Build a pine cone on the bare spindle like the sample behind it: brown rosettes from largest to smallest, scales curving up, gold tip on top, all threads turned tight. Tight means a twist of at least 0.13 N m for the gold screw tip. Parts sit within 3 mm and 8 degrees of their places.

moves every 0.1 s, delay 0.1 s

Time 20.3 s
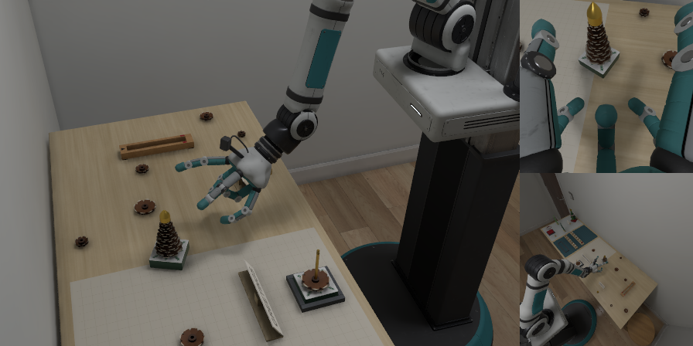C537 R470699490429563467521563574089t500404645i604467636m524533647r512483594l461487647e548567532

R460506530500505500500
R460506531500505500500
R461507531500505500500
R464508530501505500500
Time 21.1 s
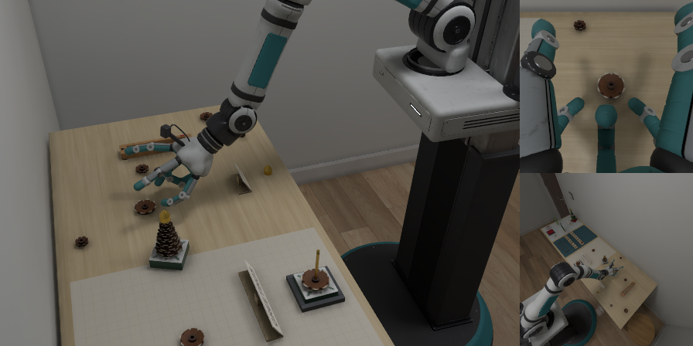C537 R439706511426563476530563571089t500404645i604467636m524533647r512483594l461487647e534578542

R501498501
hold
R500500501t500502501
R495504499
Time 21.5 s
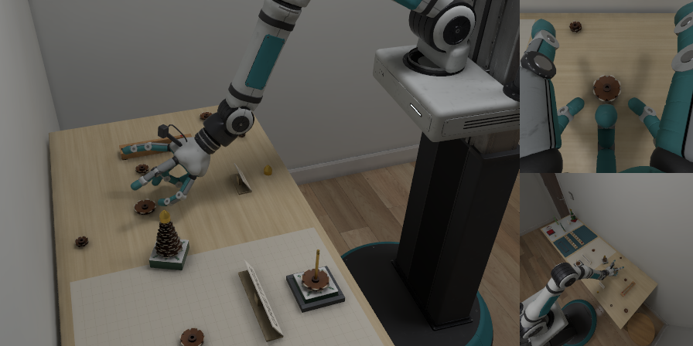C537 R439706512426563476530563571089t500404645i604467636m524533647r512483594l461487647e533578542

R490509498
R488512498
R487512498
R489511497500500500500
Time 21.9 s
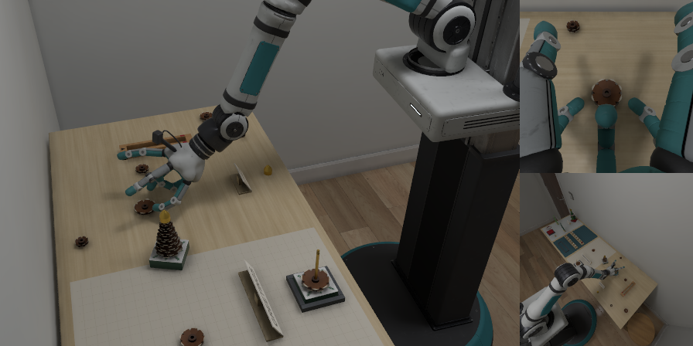C537 R434711510426563476530563571088t500406646i604467636m524533647r512483594l461487647e530585541

R491510498
R495505499
hold
hold
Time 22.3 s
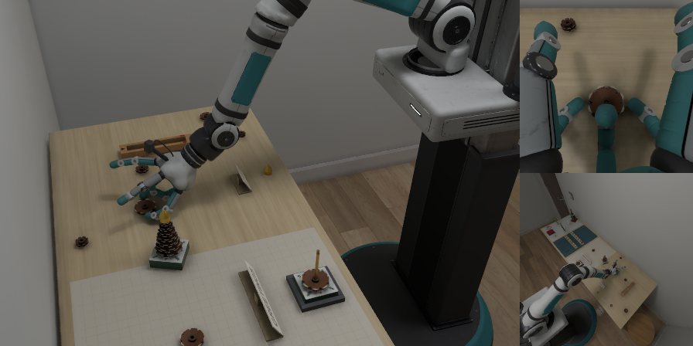C537 R431715509426563476531563571088t500406646i604467636m524533647r512483594l461487647e528588541

hold
hold
R500499501
Rm496494500l508503500
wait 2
